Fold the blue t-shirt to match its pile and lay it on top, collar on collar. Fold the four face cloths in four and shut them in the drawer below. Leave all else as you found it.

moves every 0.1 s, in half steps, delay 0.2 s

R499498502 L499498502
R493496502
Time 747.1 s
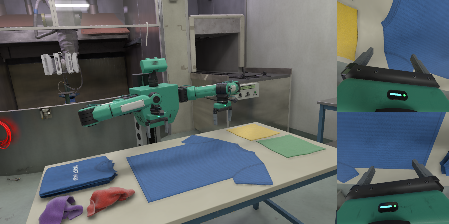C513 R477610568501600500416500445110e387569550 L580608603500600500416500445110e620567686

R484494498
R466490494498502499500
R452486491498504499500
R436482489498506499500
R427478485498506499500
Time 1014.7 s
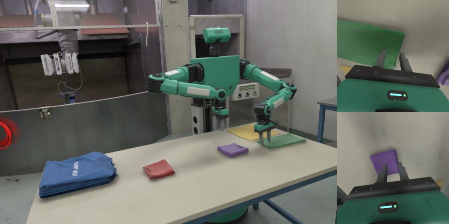C513 R570611575500600500466500594030e479535577 L643641583515599504405516473040e702573643

L499514502
hold
hold
hold
L501506503500498500497
R501498503
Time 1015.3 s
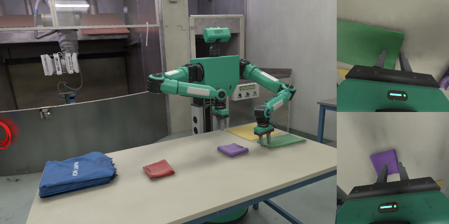C513 R570611575500600500466500594030e480535577 L643644583515599504405516473040e701574644

L501504503500500500497
hold
L501504503500500500497
hold
L501504503500500500497
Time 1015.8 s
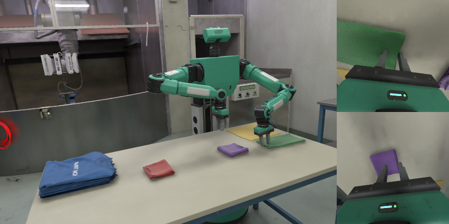C513 R570611575500600500466500594030e480535577 L642644583515599504405515473030e701574644

hold
L503504503500500500497
hold
L501502503500498500497
hold
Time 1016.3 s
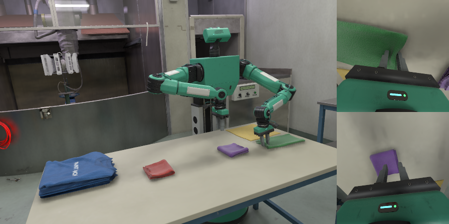C513 R570611575500600500466500594030e480535577 L642644583515599504405516473025e701574644

L501504503500500500497
L501504503500500500494
L501504503499500502494
L499504502499500502494
L499504504499500502495
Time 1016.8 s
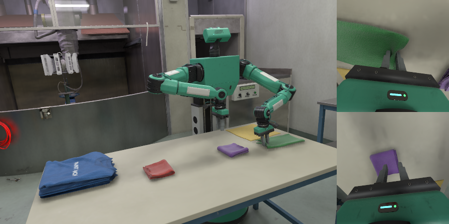C513 R570611575500600500466500594030e480535576 L643644583516599504405517472015e701574644

L500504504500500500495
hold
hold
hold
L503498503500500504496
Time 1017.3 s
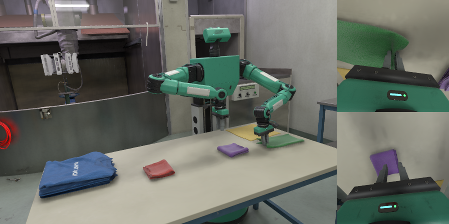C513 R570611575500600500466500594030e480535577 L643644583516599504405517473011e701574643

L505490504499500508504
L511480506498500510504
L516470508496500511500e532486518
L520460510494500515500e541482526
L524456509495500519500e547484535
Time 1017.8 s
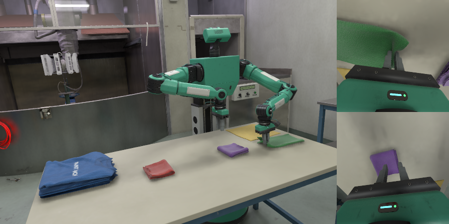C513 R570611575500600500466500594030e479535577 L644640584510599503404510473009e706573646

L530458511494500521500
L532464512494500521500
L536468513494500521500
L538468512494500521500
L539470515494500521500
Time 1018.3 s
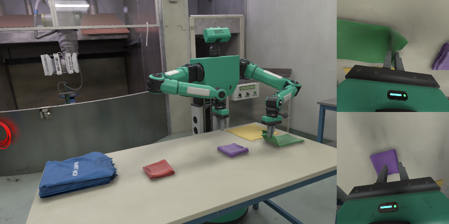C513 R570611575500600500466500594030e479535577 L652630586491600497404491473010e718570658

L541474516495500519500
L541480516495500519500
L541486516494500521500
L541494516494500521500
L541498516494500521500
